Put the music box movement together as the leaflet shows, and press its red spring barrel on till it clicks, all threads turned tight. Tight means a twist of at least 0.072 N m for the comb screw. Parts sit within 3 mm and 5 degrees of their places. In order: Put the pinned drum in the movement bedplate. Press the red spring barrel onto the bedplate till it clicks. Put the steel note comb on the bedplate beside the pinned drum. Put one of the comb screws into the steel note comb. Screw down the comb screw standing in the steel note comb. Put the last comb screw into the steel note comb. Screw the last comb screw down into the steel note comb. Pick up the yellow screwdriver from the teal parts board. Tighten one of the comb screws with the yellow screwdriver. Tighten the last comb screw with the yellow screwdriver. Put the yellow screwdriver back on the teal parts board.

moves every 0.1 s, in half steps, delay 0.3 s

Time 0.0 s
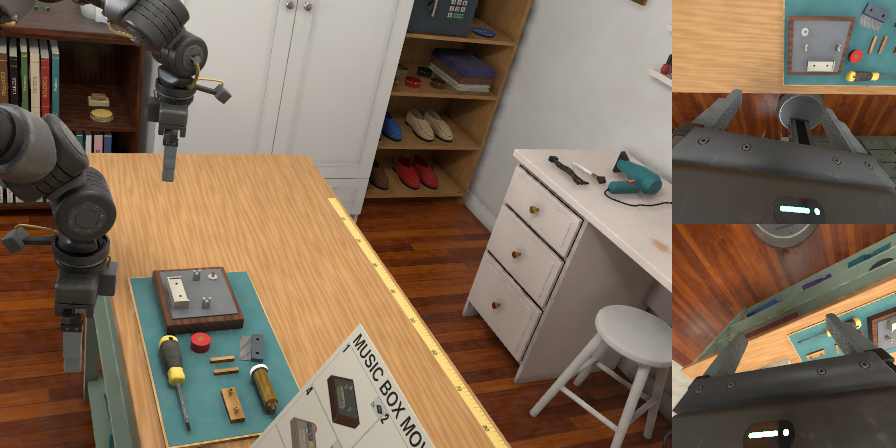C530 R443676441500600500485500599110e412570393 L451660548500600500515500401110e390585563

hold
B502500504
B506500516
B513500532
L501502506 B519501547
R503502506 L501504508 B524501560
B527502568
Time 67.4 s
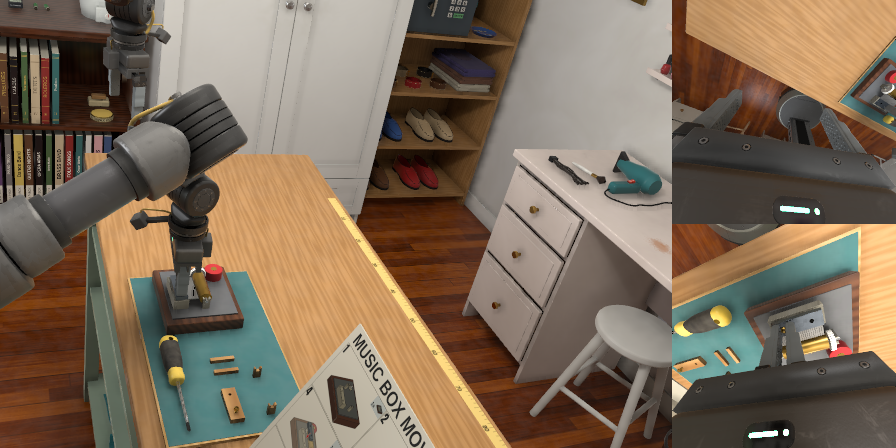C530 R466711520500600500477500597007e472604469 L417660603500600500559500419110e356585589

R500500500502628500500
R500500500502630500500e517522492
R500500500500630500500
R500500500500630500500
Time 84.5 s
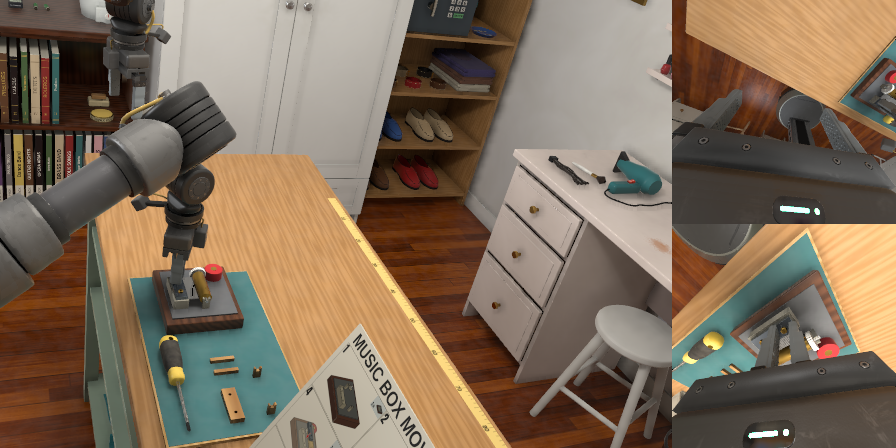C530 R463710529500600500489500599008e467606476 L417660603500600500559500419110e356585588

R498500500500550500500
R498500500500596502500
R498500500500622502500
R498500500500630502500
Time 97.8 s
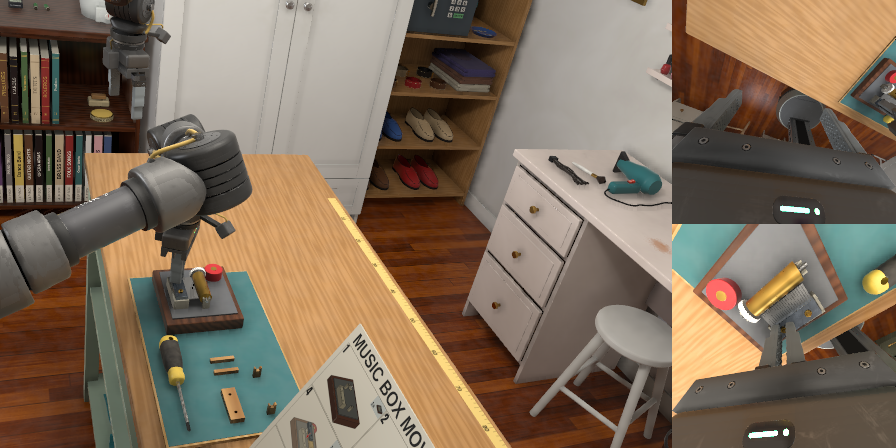C530 R463711529500600500472500404008e477620473 L417660603500600500559500419110e356585589

R500500500500628500500e500500500
R500500500500628500500e498496500
R500500500500630500500e502504498
R500500500500622500510
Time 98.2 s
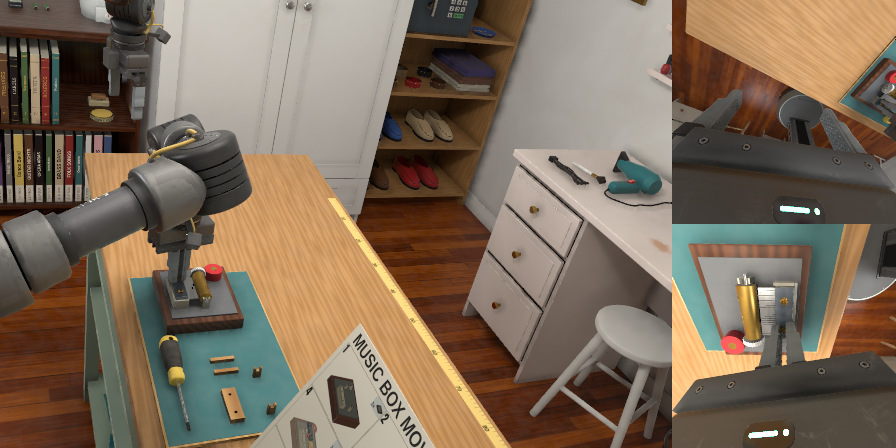C530 R463711529500600500412500452008e477620473 L417661603500600500559500419110e356585589

R500500500500580500507
R500500500502534500500
hold
hold
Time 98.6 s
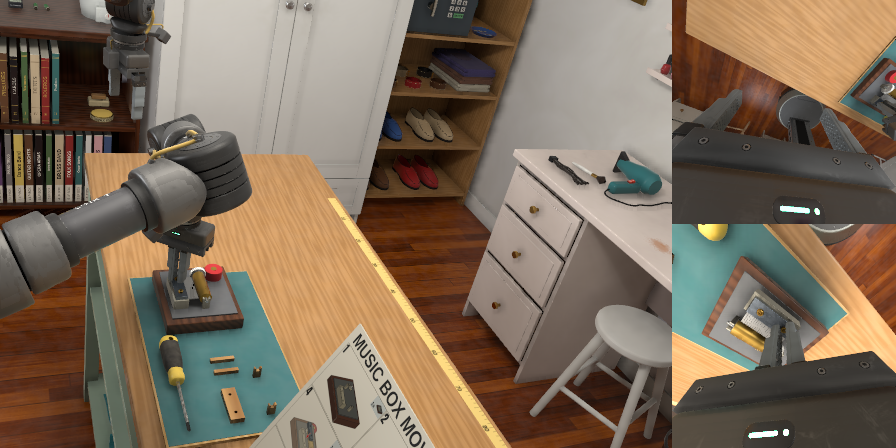C530 R463711529500600499410500544008e477622473 L417660603500600500559500419110e356585588

hold
hold
hold
R500498500500450500500e492484503
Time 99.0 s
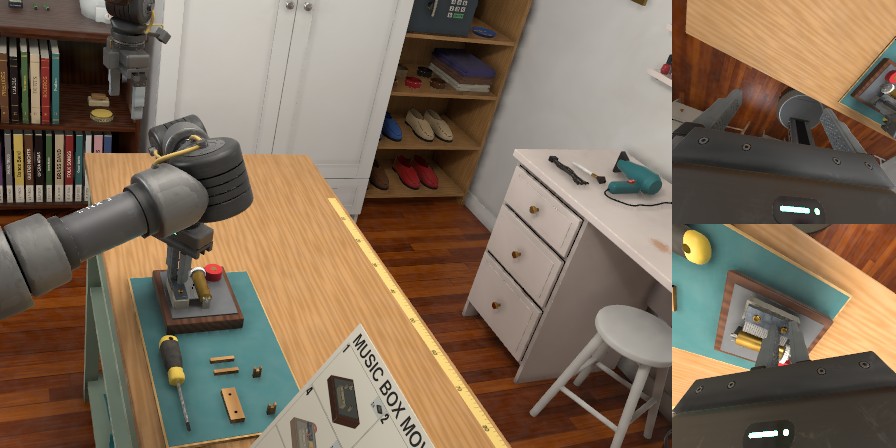C530 R463711529500600500414500550015e478623473 L417661603500600500559500419110e356585588

R500498500498400500500
R498498500500374500500
R498498500500372500500e488472503
R500500498500370500500
R500500498500370500500e481466504
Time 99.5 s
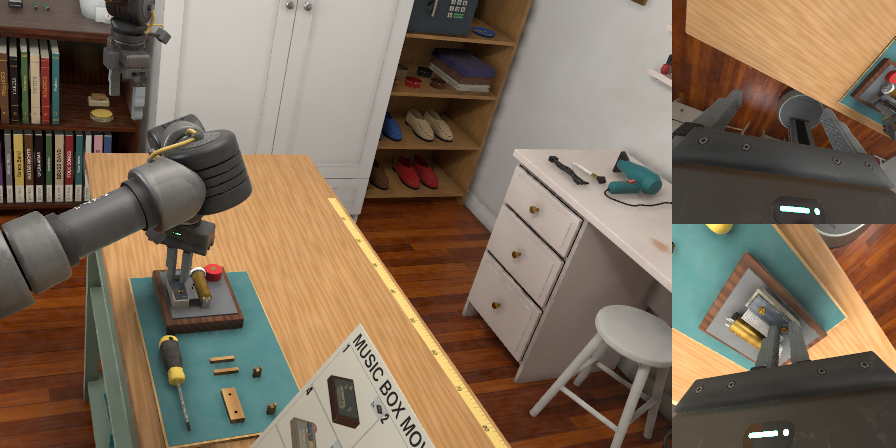C530 R463711529500600500400500510015e477620473 L417660603500600500559500419110e356585588

R500500498500370500500
R500498500500372500500
R500498500500372500500
R500500500500370500500e477470508
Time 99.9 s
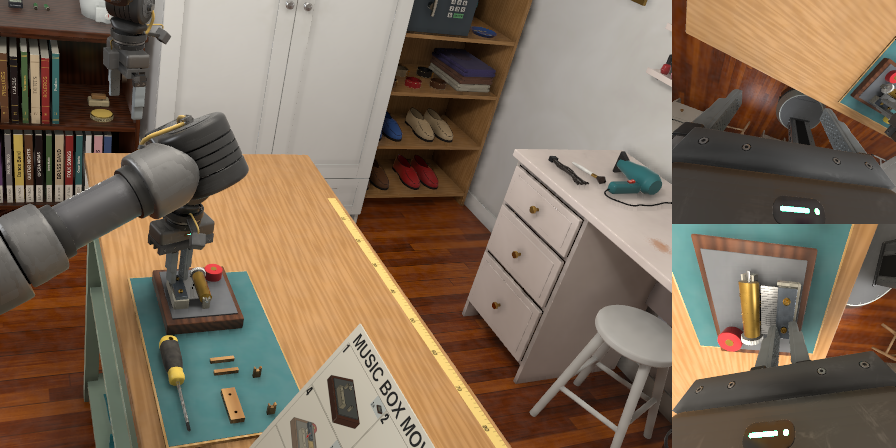C530 R463711529500600500431500428015e474615474 L417661603500600500559500419110e356585588

R500500500500370500500
R500500500500370500500e487484505
R500500500500372500500e498496500
R500500500500372500500e500500498
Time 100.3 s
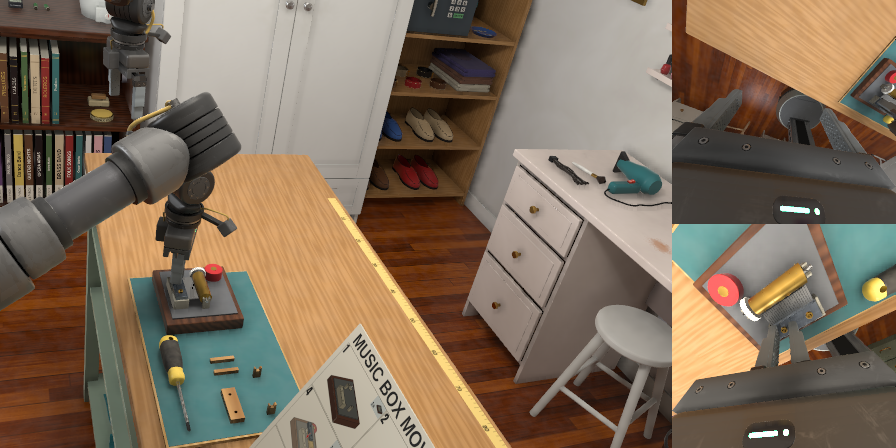C530 R463711529500600500513500401015e470609475 L417660603500600500559500419110e356585588

R500500498500370500500e502502498
R500500500500370500500
R500500500500372500500e500498500
R500500500500370500500e504504498
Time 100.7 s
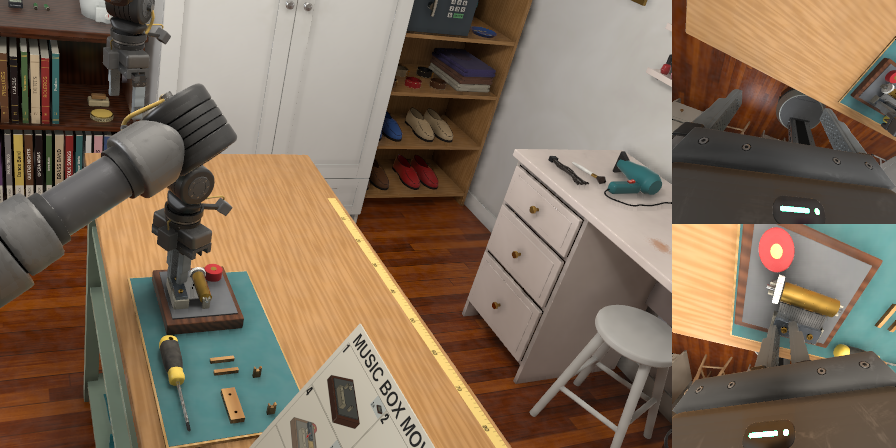C530 R463711529500600500591500458015e468607476 L417661603500600500559500419110e356585588

R500500500500370500500
R500502500500372500500e500500500
R500500500500372500500e504506498
R500498500500370502500
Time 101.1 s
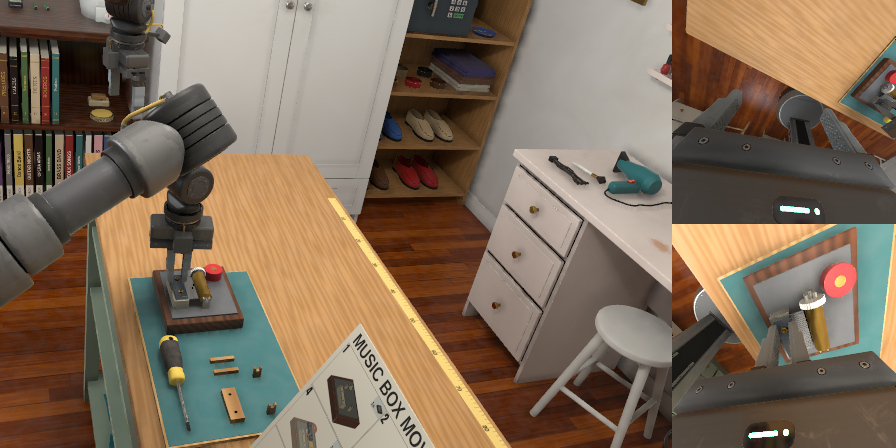C530 R463711529500600500594500534015e468607476 L417660603500600500559500419110e356585589

R500500498500370500500e500500500
R500500498500378500485
R500500500500420500500
hold
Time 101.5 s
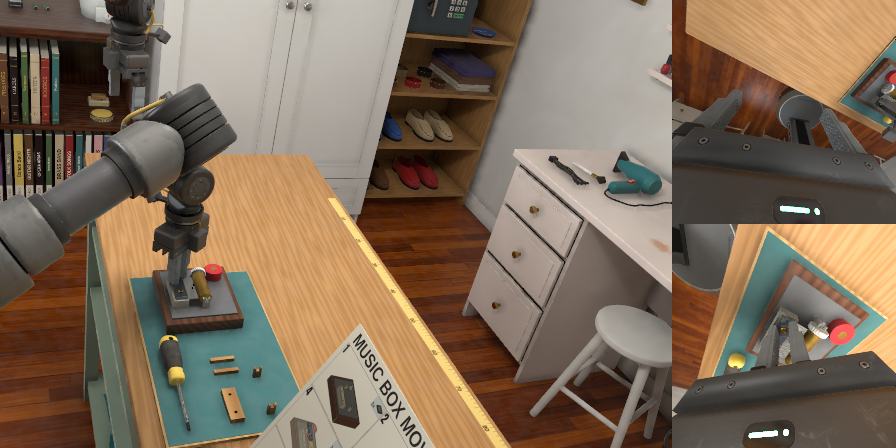C530 R463711529500600500532500595015e468607476 L417661603500600500559500419110e356585588

R500498500500494500500
R500498500500508500500
R500500500500550500500
R500500500500596500500
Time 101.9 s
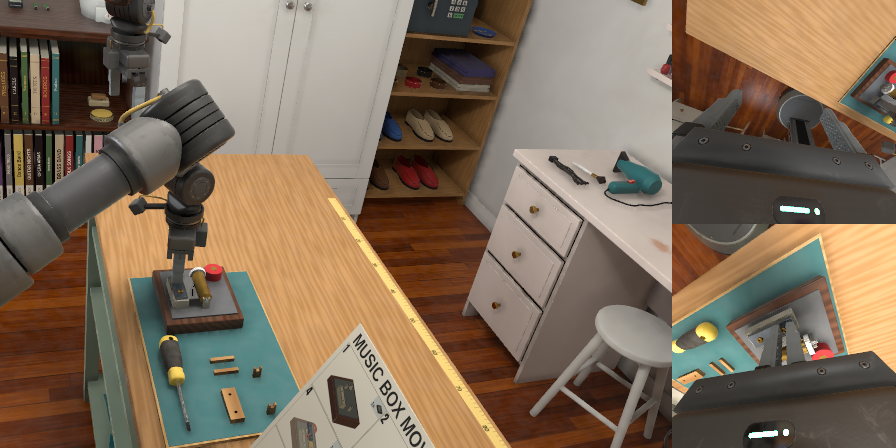C530 R463711529500600500486500599008e467606476 L417660603500600500559500419110e356585588

R500498500500624500500
R498498500500630500500
R498498500500630500500
R500498500502628500500
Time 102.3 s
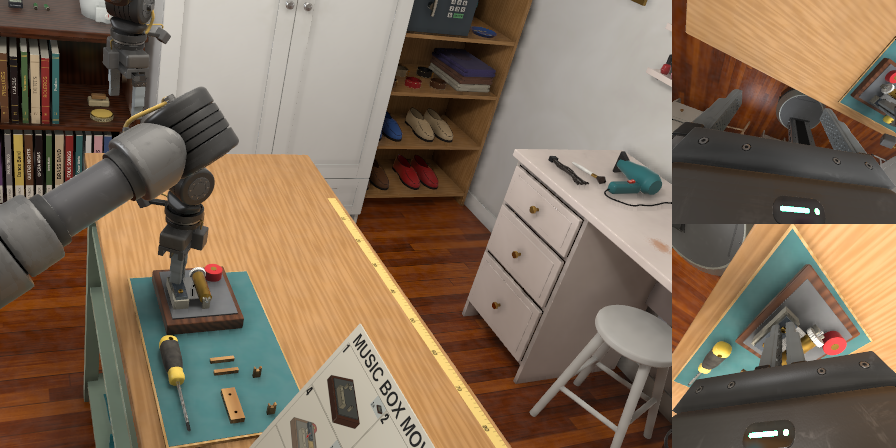C530 R463711529500600500528500596008e469608475 L417660603500600500559500419110e356585588

R500498502502630500500
R500498502500628500500
R500498502500628500500
R500498502500628500500
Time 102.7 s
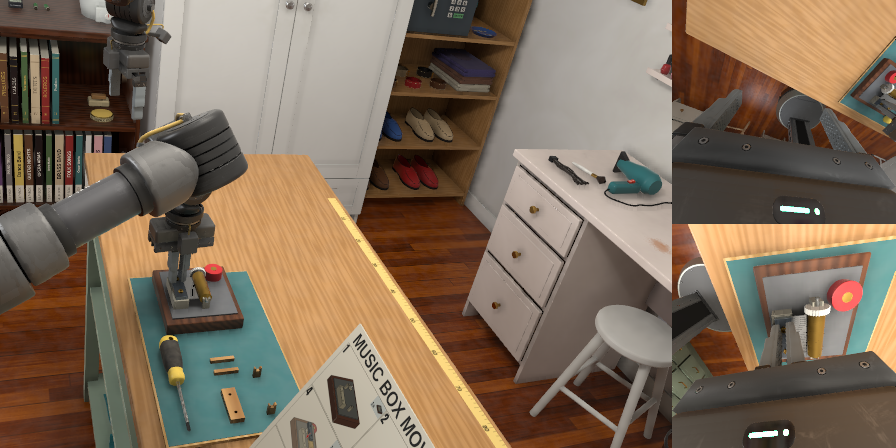C530 R463711529500600500593500537008e473614474 L417661603500600500559500419110e356585588

R500498502502630500500e506512499
R500498502502628500500e502502498
R500498502500630498500e498498502
R500498500500630500500e500500500
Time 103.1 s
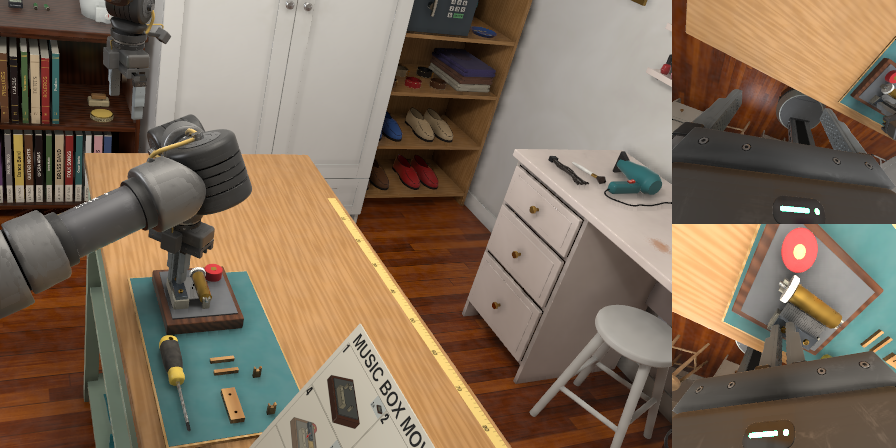C530 R463711529500600499587500451008e477620473 L417660603500600500559500419110e356585588

R500498500500628500500e498494500
R500498500500628500500e500500500
R500498500500628500500e498496502
R500498500500628500500e500500500
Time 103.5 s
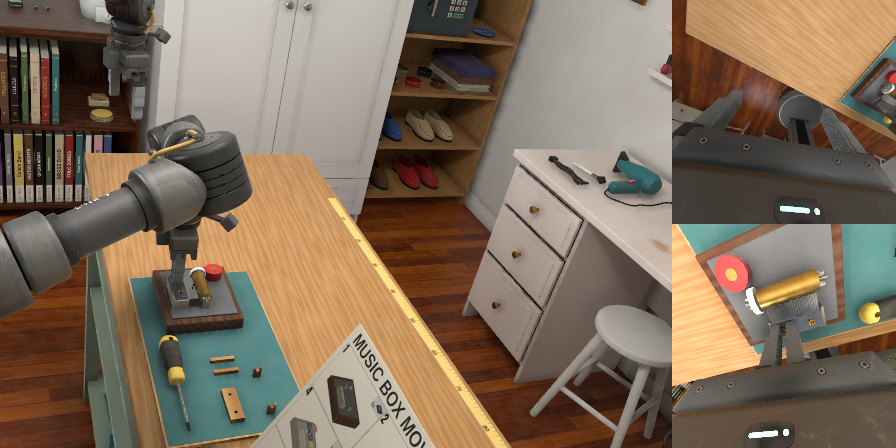C530 R463711529500600500516500401008e477621473 L417661603500600500559500419110e356585588

R500498500500628500500e498496500
R500498500500630500500e500502500
R500498500500630500500e498496502
R500498500500622500512
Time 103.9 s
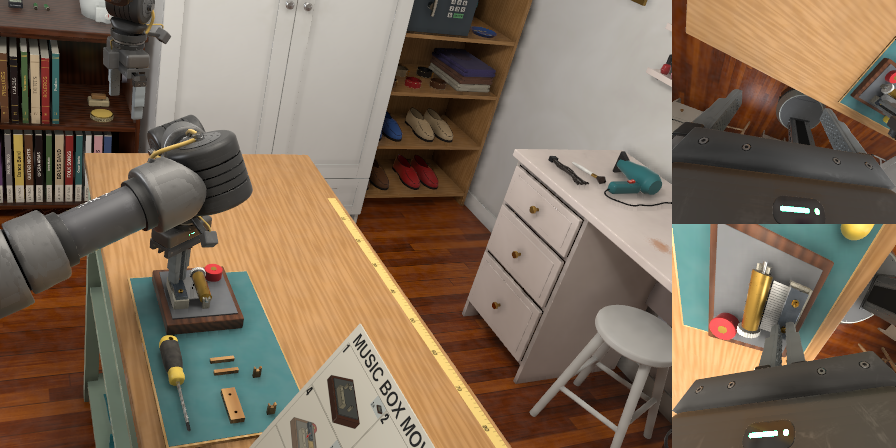C530 R463711529500600500434500425008e477620473 L417661603500600500559500419110e356585589

R500498500500580500500
R500498500500534500500
hold
hold
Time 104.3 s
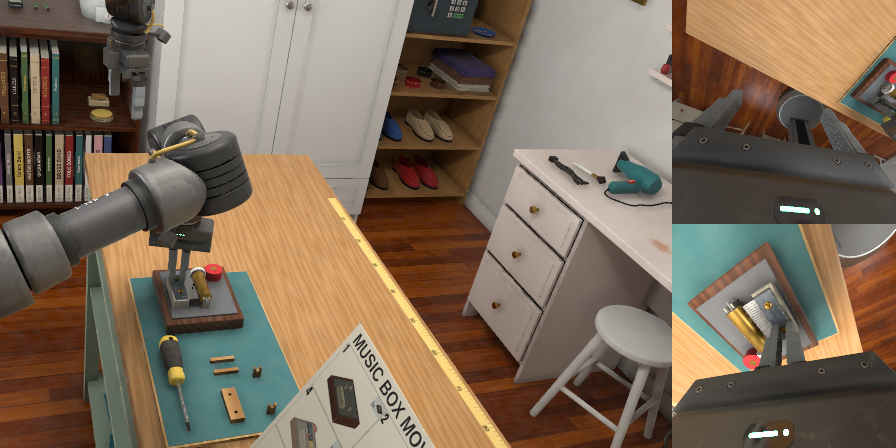C530 R463711529500600500400500501008e477621473 L417660603500600500559500419110e356585589

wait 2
R500490498e496486498
R500480498500498500527
R501470494500490500500
R499468490500478500500
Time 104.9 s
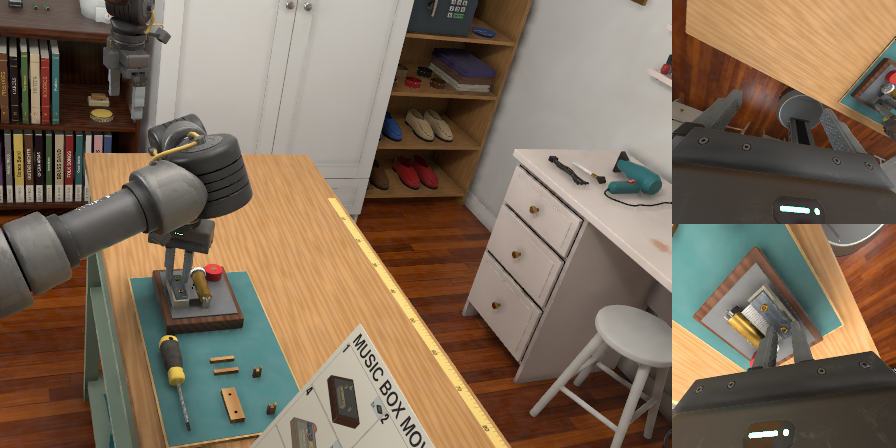C530 R463711529500600500400500507020e477621473 L417661603500600500559500419110e356585589

R502478482500460500500
R504490476500442500500
R506498466500420500500
R506500460500404500500e511472467
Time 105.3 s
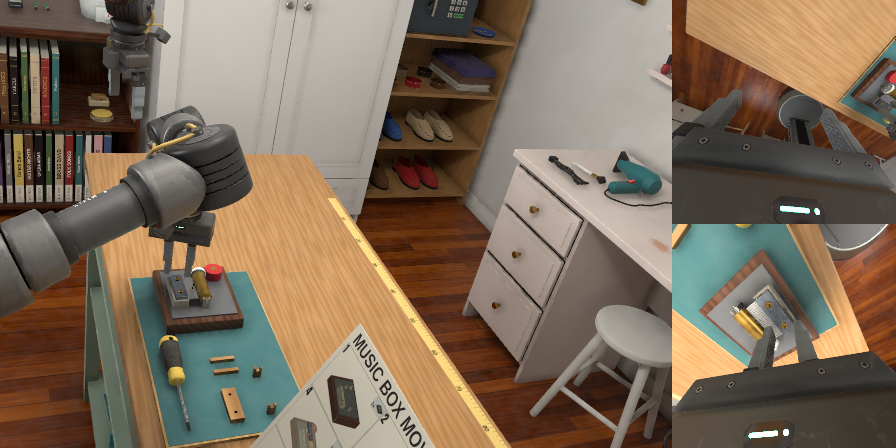C530 R463705528500600500400500497041e477616471 L417660603500600500559500419110e356585588

R507500454500392500500e509468467
R507500450498384500500
R507498450498380500500
R507500450500378500500
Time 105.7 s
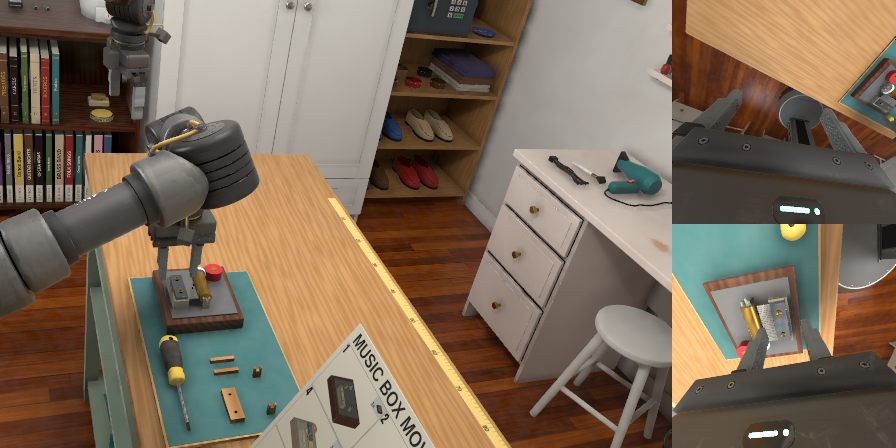C530 R464705522500600500413500451047e479613466 L417661603500600500559500419110e356585588

R507500450500380500500e508474461
R507500448500380500500e504472462
R507498450500378500500e504474464
R507498450500378500500e506478462
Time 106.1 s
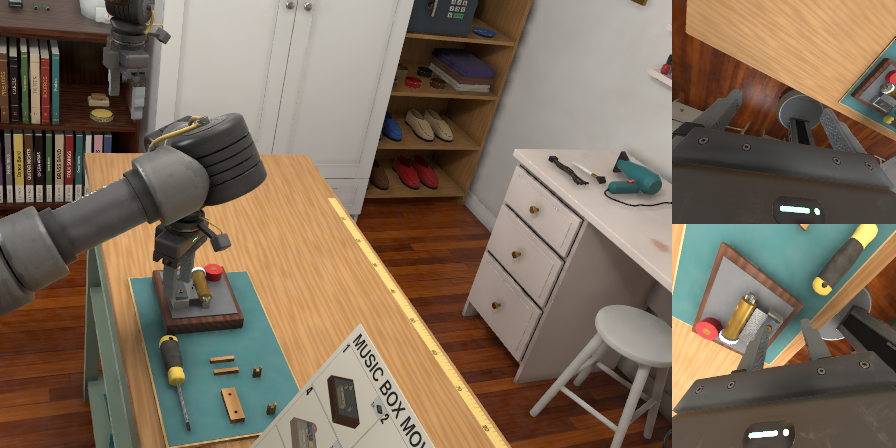C530 R465705511500600500487500401047e481606457 L417661603500600500559500419110e356585589

R507500450498380500500e506480464
R507500450498380500500e506482462
R507500452500382500500e504484462
R507500454500388500500e508488463
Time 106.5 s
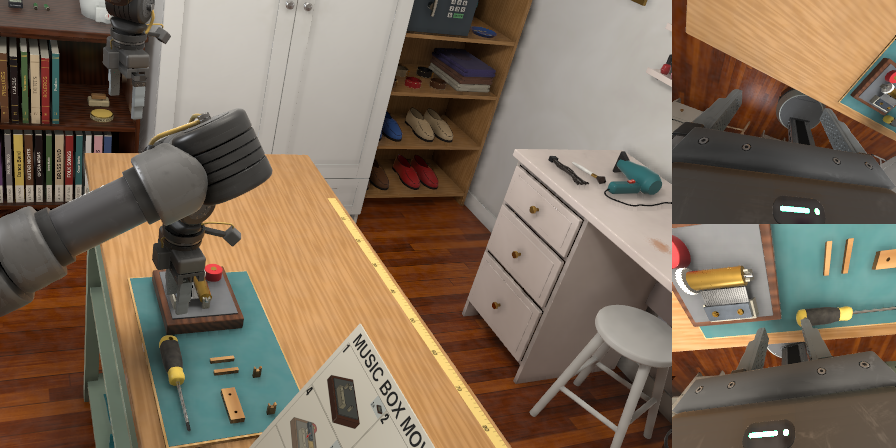C530 R467705503500600500557500418047e482602452 L417660603500600500559500419110e356585589

R506502460500400500500e518508464
R506506466500416500500e522516466
R505518474500438502500
R502526482498456500500
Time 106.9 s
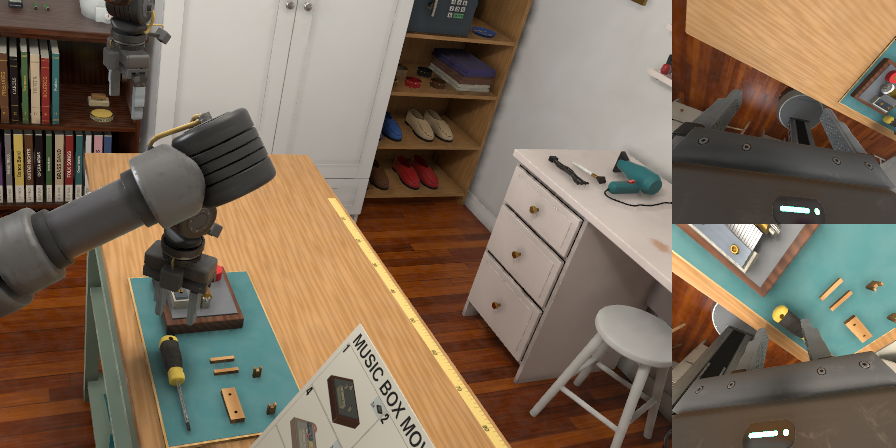C530 R468705492500600500600500493047e484600442 L417660603500600500559500419110e356584589

R501530490498476500500
R498526496500488500500
R500518500
R500508500
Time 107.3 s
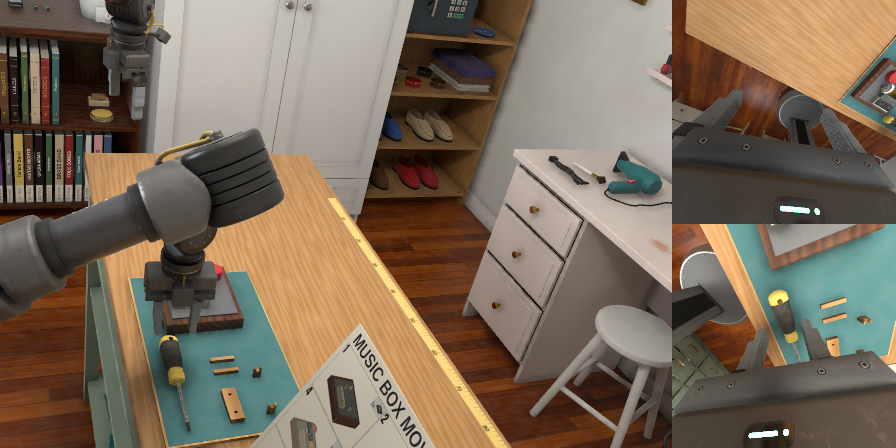C530 R469708487500600500595500531047e487603440 L417660603500600500559500419110e356585589

hold
R500500500
hold
hold
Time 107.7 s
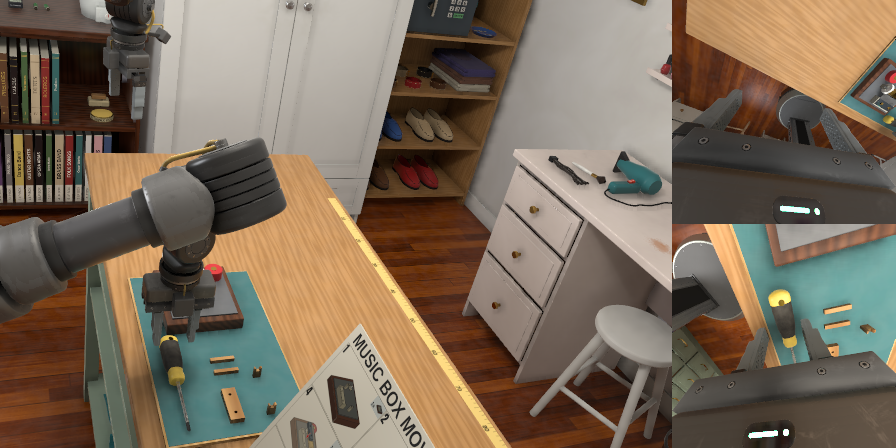C530 R469712487500600500593500536047e488606440 L417660603500600500559500419110e356585589

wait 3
R500514500
R500528500e511532507
R500548500e521556508
R500556500
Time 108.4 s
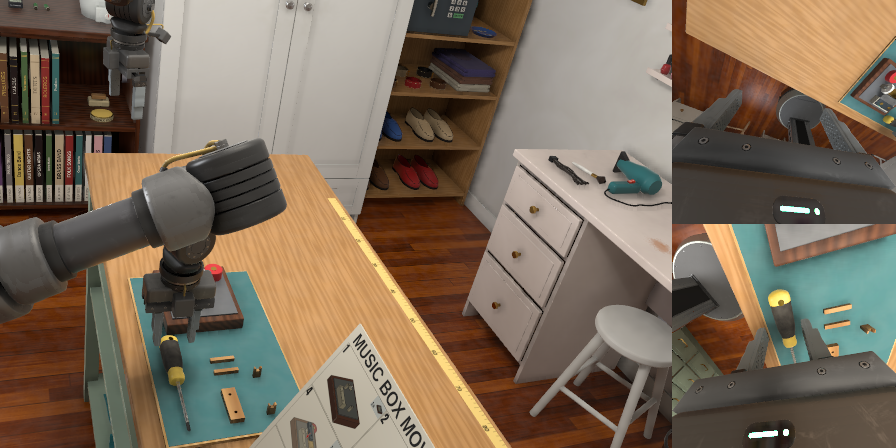C530 R469712487500600500593500536047e488606441 L417660603500600500559500419110e356585589

R500550498
R500534500
R498516500
hold
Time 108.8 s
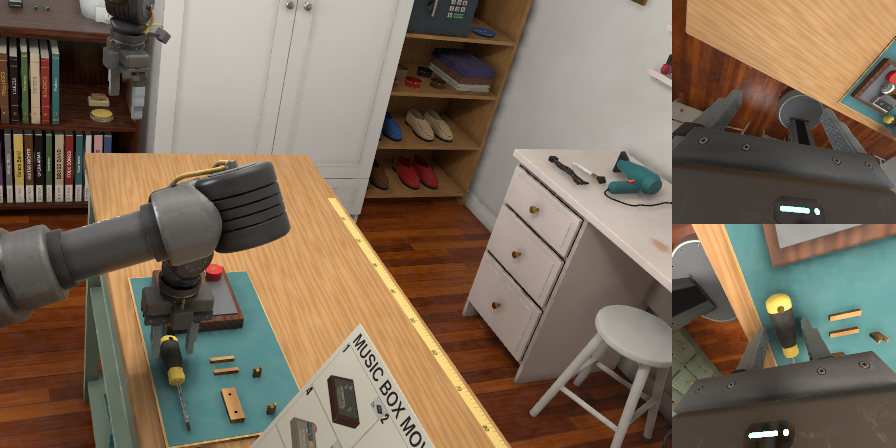C530 R469721487500600500593500536047e492616443 L417660603500600500559500419110e356585588

hold
R502500500500500500460
R502500500500500500460
R500500500500500500460
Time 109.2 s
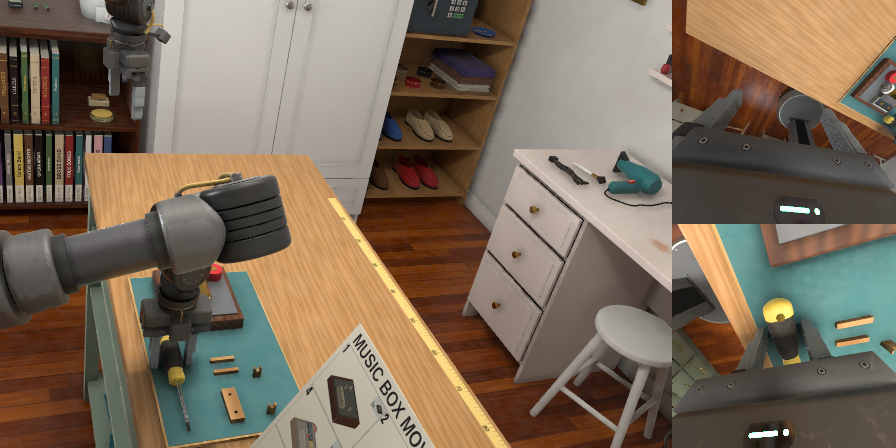C530 R469725487500600500593500536047e492618443 L417660603500600500559500419110e356585588

R498498500500500500460
hold
hold
hold
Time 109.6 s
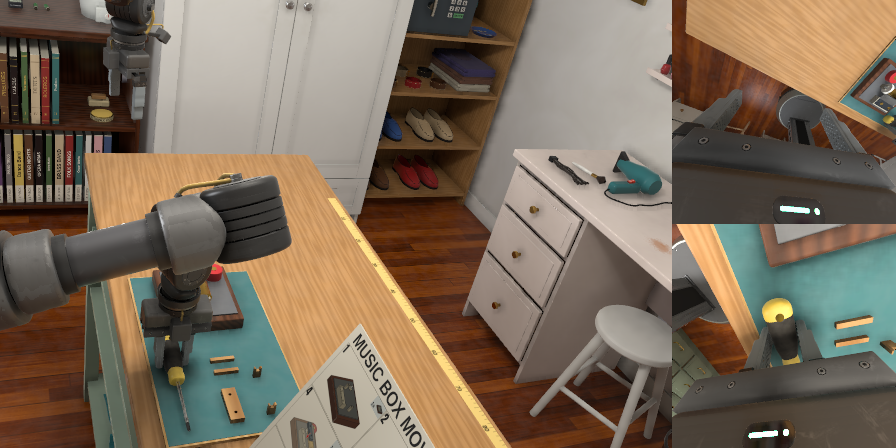C530 R469725487500600500593500536033e492618443 L417660603500600500559500419110e356585588

hold
R500486500
R500470500
R500438500
R498410500504500500500
R496382500515498506500e486424420
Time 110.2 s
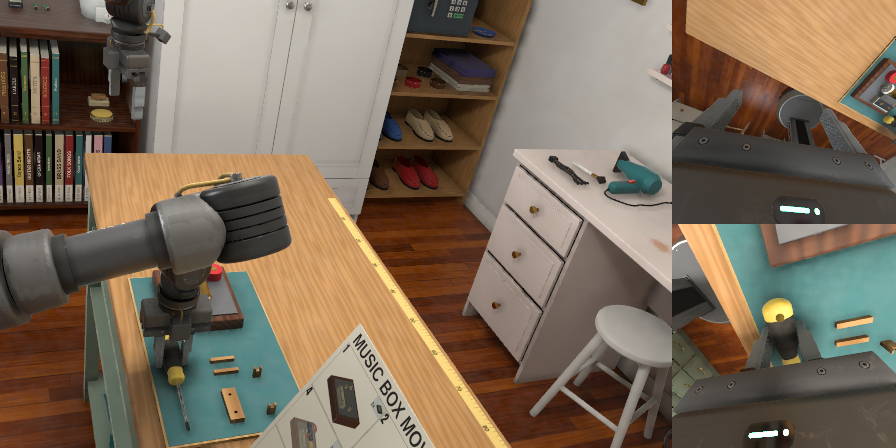C530 R469724487500600500593500536032e492618443 L417661603500600500559500419110e356585588

R494366499529496513500e489430376
R490352501546494521500
R486352501562492527500
R484366500579488534500
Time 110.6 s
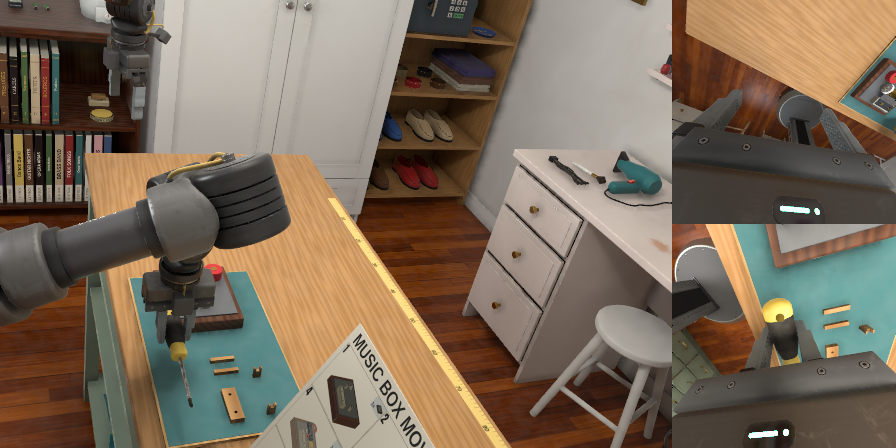C530 R469707487499600504593500536032e490606435 L417661603500600500559500419110e356585588

R482388502590486542500e496614284
R480420500596486548500e485648311
R480450496593488550500
R485474492584490545500
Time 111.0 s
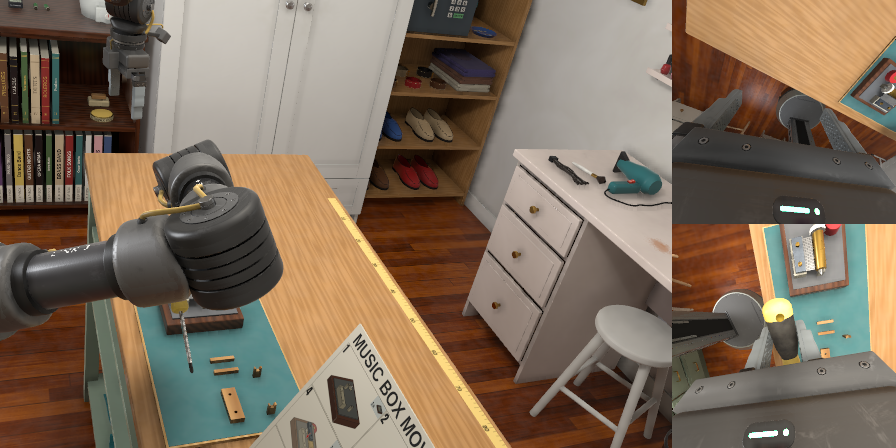C530 R466676487477584549590500543032e489612386 L417660603500600500559500419110e356585588

R491488491570492538500
R495496493553494530500
R496500496536496522500
R498502498521498514500
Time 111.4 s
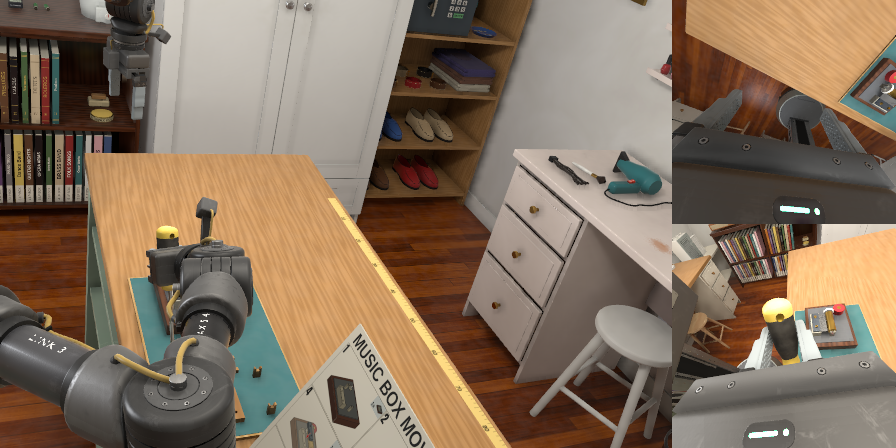C530 R462667487454538580587500549032e486634367 L418660603500600500559500419110e356585588

R498502498509498507500
hold
hold
hold
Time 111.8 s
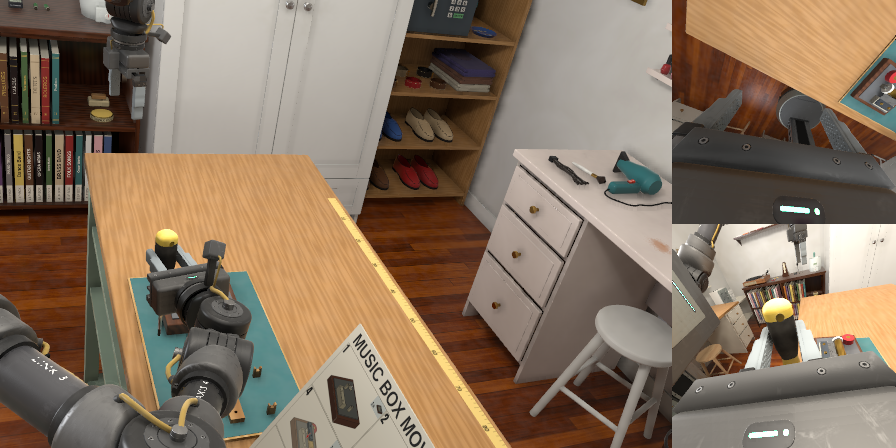C530 R461666485448507585585499552032e485644363 L417660603500600500559500419110e356585588

hold
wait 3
R499500512500496500500
R501500528502488500500
R504502557502476500500e549488588
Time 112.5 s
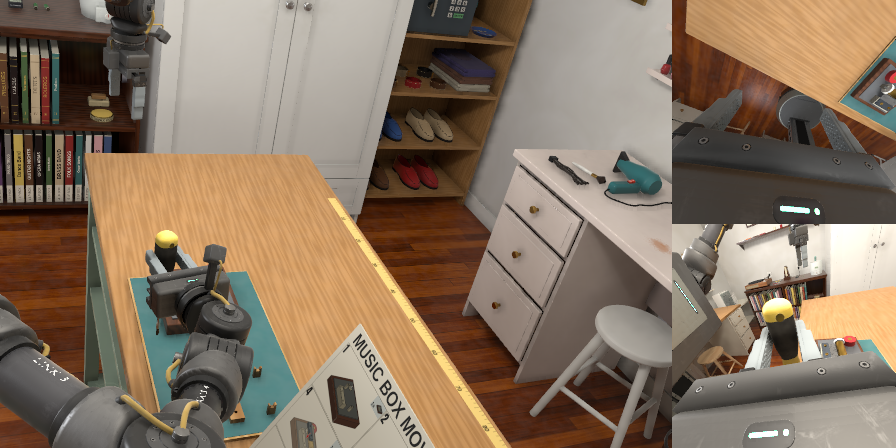C530 R461666485447505585585499553032e485645363 L417660603500600500559500419110e356585588

R506504581500468500500
R507502603500460500500
R506502611500456500500
R505502603500460500500
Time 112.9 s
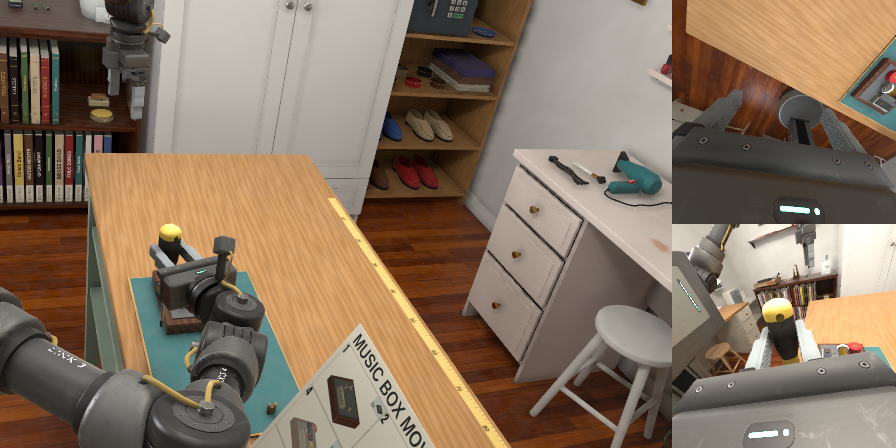C530 R462666493438504578578499562032e490644372 L417660603500600500559500419110e356585588

R505504587500466498500
R504504561500476500500
R502504540500484500500
R502512520500492500500
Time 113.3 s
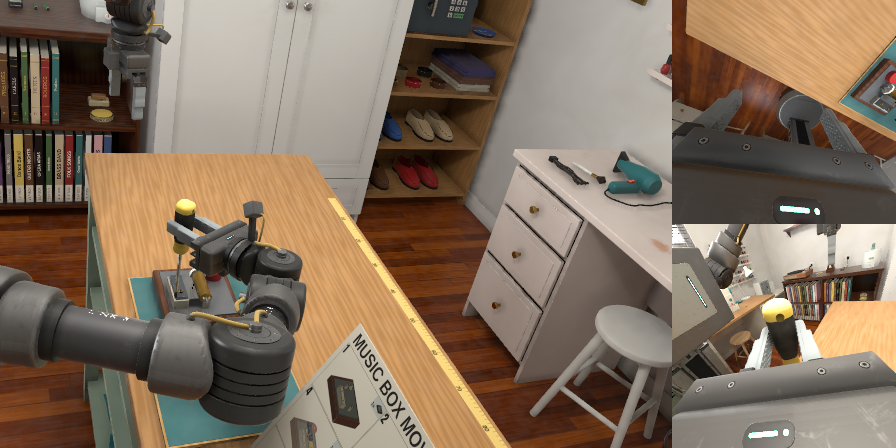C530 R463667514418505557558499582032e500644404 L418661603500600500559500419110e356585589

R501514510
R500518504
R500516502500502500500
R502512500500510500500
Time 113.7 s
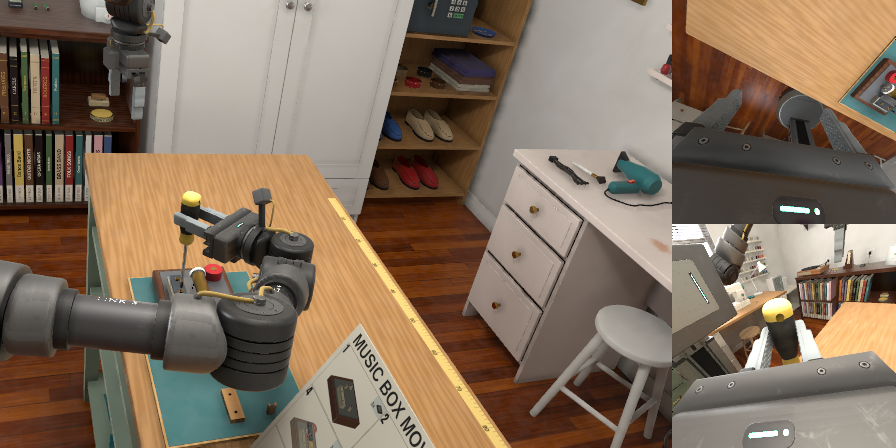C530 R464669521412505548548499588032e501648421 L417660603500600500559500419110e356585589

R502508500500518500500
R502508502500530500500
R504506502498536500500
R504506502498534500500
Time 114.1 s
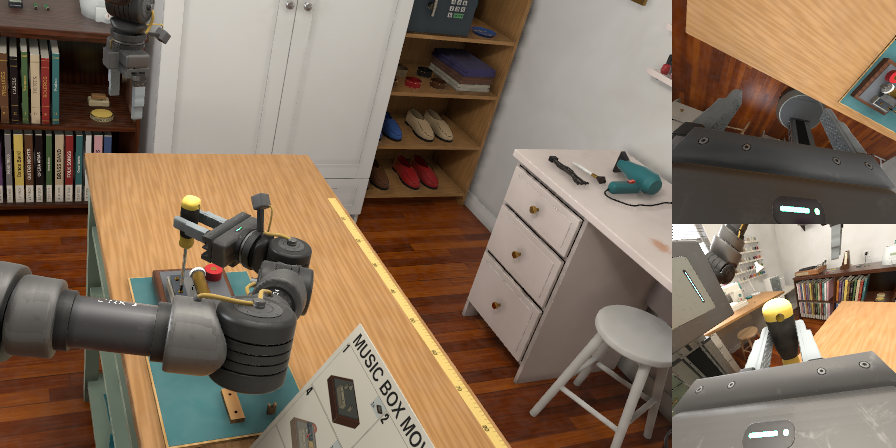C530 R464671522415505552552499586032e501648420 L417660603500600500559500419110e356584589

R504506500498524500500
R502506500498514500500
hold
hold
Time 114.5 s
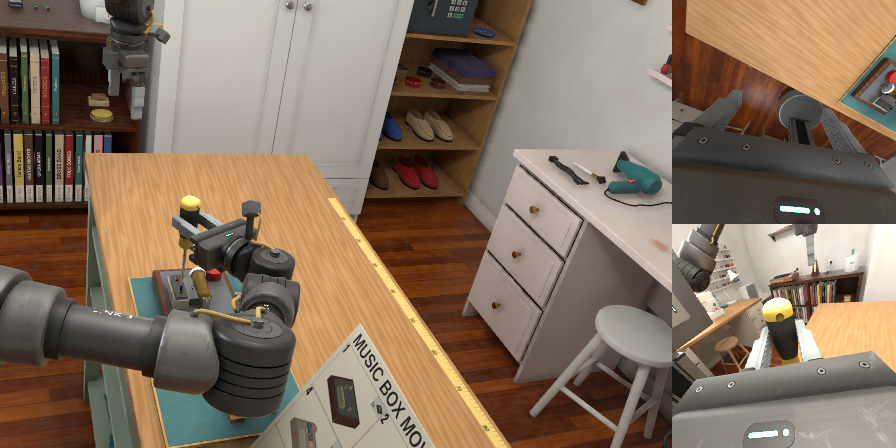C530 R464671522428504569569498573032e501648411 L417660603500600500559500419110e356585589

hold
R502506498498506500500e499494494
R504506496500514500500e498496482
R504506498500528500500
R506506503498540500500
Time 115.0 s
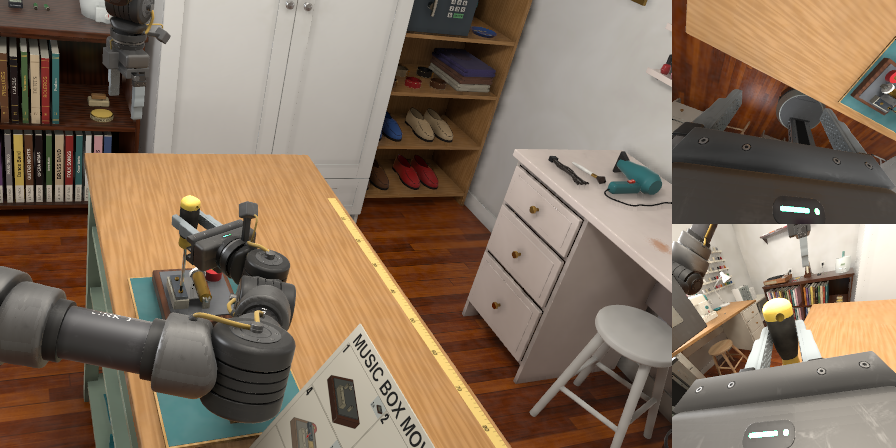C530 R464671522430504572572498570032e500648408 L417660603500600500559500419110e356584589

R506506505498548500500
R508506503498552502500
R508506503498552502500e495512473
R508506503498548502500e497512488
